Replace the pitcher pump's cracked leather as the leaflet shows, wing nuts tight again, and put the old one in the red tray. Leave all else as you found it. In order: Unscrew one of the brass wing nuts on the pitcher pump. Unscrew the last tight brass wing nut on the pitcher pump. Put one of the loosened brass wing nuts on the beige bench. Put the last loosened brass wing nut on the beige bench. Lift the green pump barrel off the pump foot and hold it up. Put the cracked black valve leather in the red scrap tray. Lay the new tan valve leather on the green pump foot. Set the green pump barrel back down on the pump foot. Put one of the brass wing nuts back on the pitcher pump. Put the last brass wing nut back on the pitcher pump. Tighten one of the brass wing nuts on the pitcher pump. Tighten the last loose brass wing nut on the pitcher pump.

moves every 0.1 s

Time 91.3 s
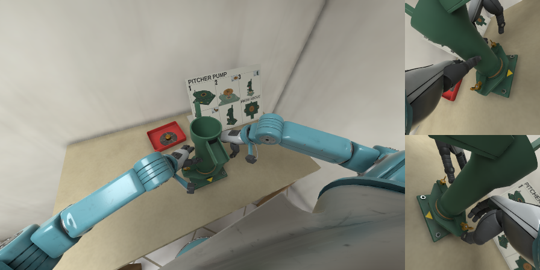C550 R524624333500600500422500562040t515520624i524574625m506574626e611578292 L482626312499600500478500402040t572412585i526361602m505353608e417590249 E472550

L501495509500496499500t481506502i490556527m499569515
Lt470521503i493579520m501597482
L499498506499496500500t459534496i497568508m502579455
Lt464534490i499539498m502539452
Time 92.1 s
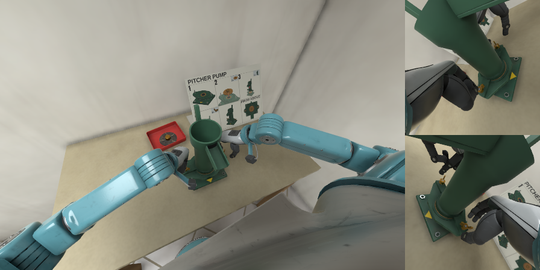C550 R524624333500600500422500562040t515520624i524574625m506574626e611578291 L482624314500600500481500402000t524454582i517449626m506456575e418589249 E472550

Li500503499
Rt506502500i500505500m500502500
Rt532518497i501523499m501514503 Lt499500499
Rt550540484i502546490m500538501
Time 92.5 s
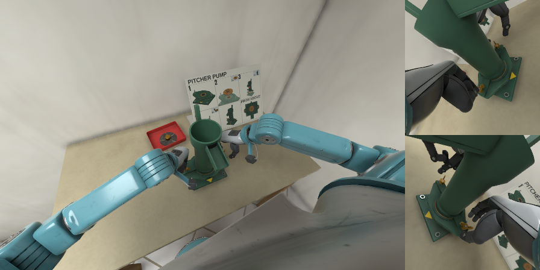C550 R524624333500600500422500562042t524522625i524580626m506577626e611578291 L482624314500600500481500402000t522456581i517452624m506456575e418589249 E472550

Rt547558467i502554480m499560490
Rt518565455i501544476m498559480
Rt494551462i501526481m498544474
R497497500500500501500t486539470i500509492m499514490
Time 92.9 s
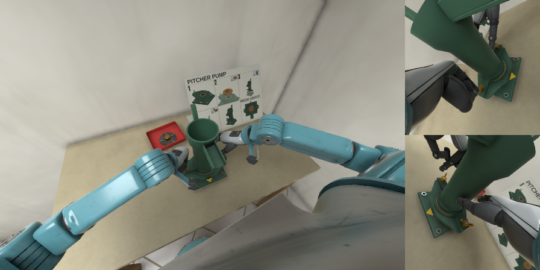C550 R525626332501600500421501561053t575573596i526637603m505645611e611577291 L482624314500600500481500402000t521456581i517452624m506456575e417589249 E472550

Rt488527479i498498503m499503497
Rt484516490i493475519m499478514
Rt477500496i491443527m499427513
Rt466484498i492420520m501401480
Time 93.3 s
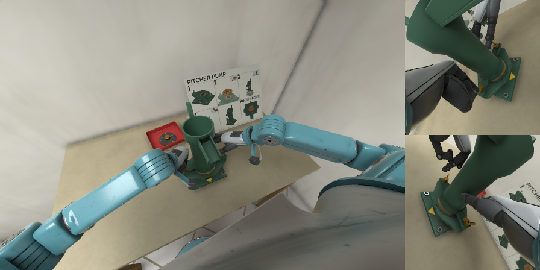C550 R525625332499600500419499559027t572578593i520617619m503623622e612576291 L482624314500600500481500402000t521456581i517452624m506456575e417589250 E472550

Rt455471491i497435507m503420454
Rt464471487i500462498m502463453
Rt481479491i501487498
Rt490490495
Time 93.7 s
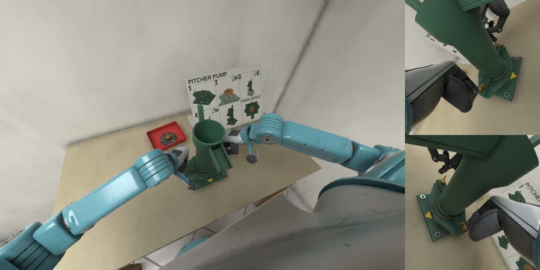C550 R524624332500600500421500561000t526549583i517554626m506544576e611578291 L482624314500600500481500402000t521456581i517452625m506456575e418589249 E472550

Rm500500498
Rt497498499i500496499
Rt498498499i500496499
R500500500
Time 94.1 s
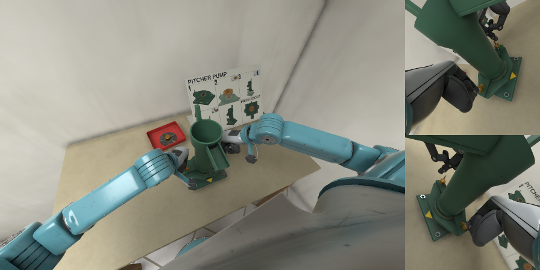C550 R524624332500600500421500562000t521545581i517550625m506544574e611578291 L482624314500600500481500402000t521456581i517452624m506456575e418589249 E472550

Rt500499500
hold
R502501500501500502500 L500500499502499500500
R504501500503501506500 L500501498506497499500
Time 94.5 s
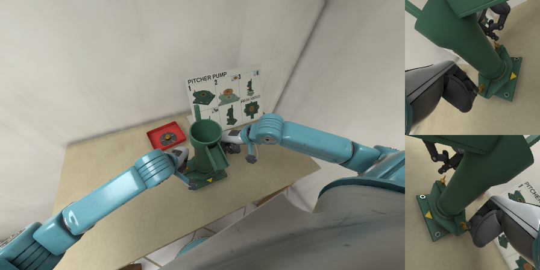C550 R524625332499600500421499562000t521544580i517548625m506544574e611578291 L482624314500600501482501402000t521456581i517452625m506456575e418590249 E472550

R506502500505502511500 L499502496510495499500
R508503499506502514500 L498503495513494499500
R510503499507502515500 L498504494515493498500
R509503499507502515500 L499503494515493498500e498513480
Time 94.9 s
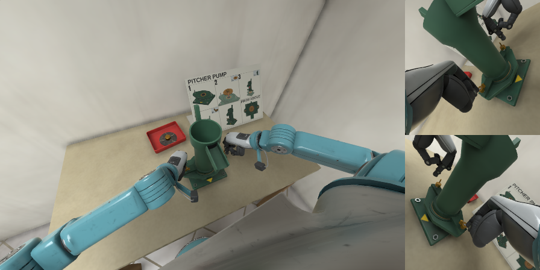C550 R526625333480598508425479563000t521544580i517548625m506544574e618574280 L481625313501598519490519402000t521456581i517452625m506456575e417595242 E472550

R508505499507501513500 L499505495513494498500e499511483
R506507499505501510500 L499507497510495499500
R504511500503501506500 L499511499506497500500
R501515500 L500515500503499500500
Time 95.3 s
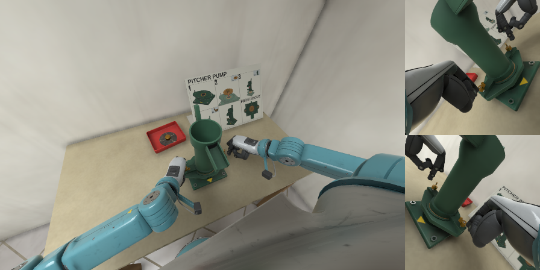C550 R529628333466593516431464562000t521544580i517548625m506544574e620574272 L481628312501594533498533406000t521456581i517452625m506456575e417599235 E472550

R500514501501500501500 L500514500
hold
L500502500
hold
hold
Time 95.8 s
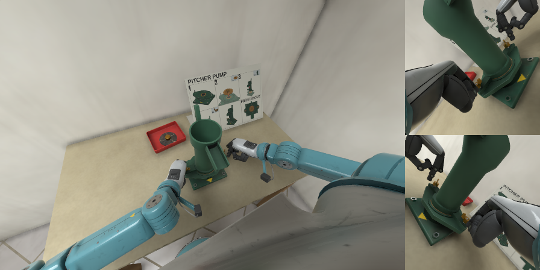C550 R529631333465592517431463562000t521544580i517548625m506544574e619576271 L481632312501594534498534406000t521456581i517452625m506456575e418600234 E472550

R495500496 L496500504
R488500491 L489500510
R482500492 L488500515
R480500498 L493500519
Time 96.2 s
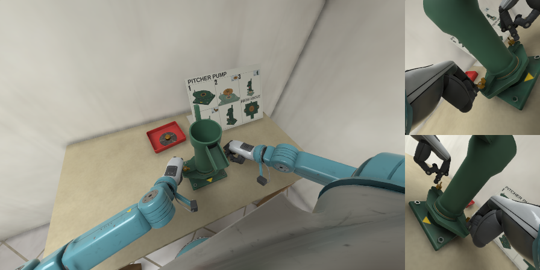C550 R524632330465592516431463562000t521544580i517548625m506544574e617581269 L478632315501594534498534406000t521456581i517452625m506456575e416599235 E472550

R482500506 L502500519e506495514
R486500513 L510500517e511496515
R493500519 L516500511e515499512
R501500521 L520500503e517503508
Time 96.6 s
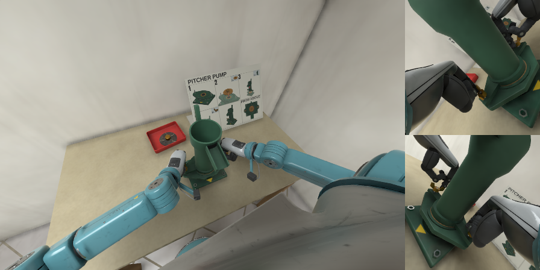C550 R518632335465592516431463562000t521544580i518544623m506544574e612586273 L481632322500594534498534406000t521456581i517453624m506456575e420597240 E472550

R509500519i499505502 L520500495e514505503
R517500514i499505502 L518500487i500501500e510506497
R521500505i499505501 L510500481e503506492
R521500496 L502500478i500503499e496505488
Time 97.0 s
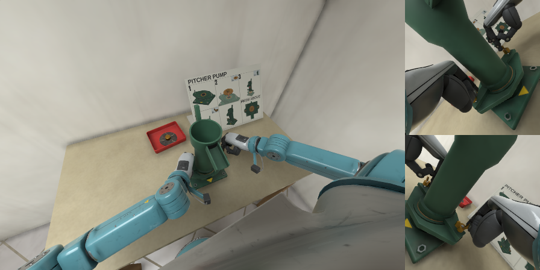C550 R524632340465592516431463562000t521544580i517551625m506544574e615579278 L487632318501594534498534406000t521456581i517450625m506456575e424600239 E472550

R517501488i500501500 L492500480i501504499e489503487
R510501483 L485500486e485500488
R501500480i500497500 L480501495e483497491
R493500480i501495499 L479500503i500503499e485495496
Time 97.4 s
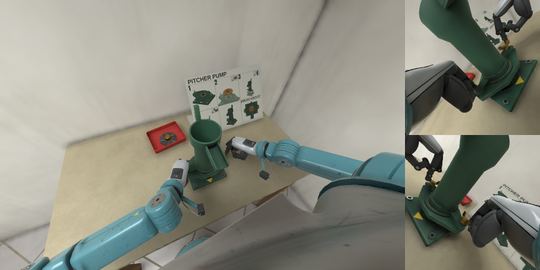C550 R528632334465592517431463562000t521544580i516555626m506544574e619576272 L482632312501594534497534406000t521456581i518452625m506456575e418600235 E472550

R485500485 L482500511e489494502
R479500492i501495499 L488500518e496494507
R479500502i501496498 L497500521e504495511
R481500510i500498499 L506500520e511497514
